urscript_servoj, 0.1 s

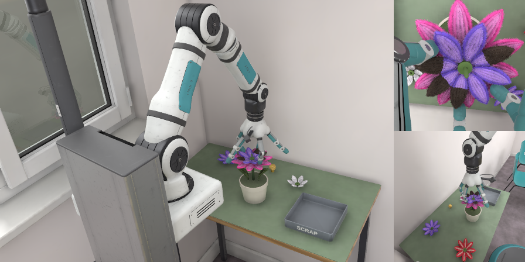R joints -5 32 113 4 38 -54, 535 54 197, -4 4 -100, 57 82 1, 85, tips 0 -51 147, 112 -36 129, 30 41 147, -30 41 147, -108 -35 133. Torso joints 757. Base. Camera -497 -713 1017, 61 63 -48, 66 -74 -12
servoj([-0.0872, 0.5503, 1.9693, 0.0780, 0.6581, -0.9352])
rq_move(118)
set_thumb([0.000, -0.051, 0.147])
set_index([0.112, -0.036, 0.129])
set_middle([0.030, 0.041, 0.147])
set_ring([-0.030, 0.041, 0.147])
set_little([-0.108, -0.035, 0.133])
set_torso([0.757])
set_base([0.000, 0.000, 0.0000])

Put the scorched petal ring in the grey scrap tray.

servoj([-0.0869, 0.5589, 1.9656, 0.0746, 0.6569, -0.9349])
rq_move(117)
set_index([0.112, -0.037, 0.129])
set_little([-0.112, -0.036, 0.130])
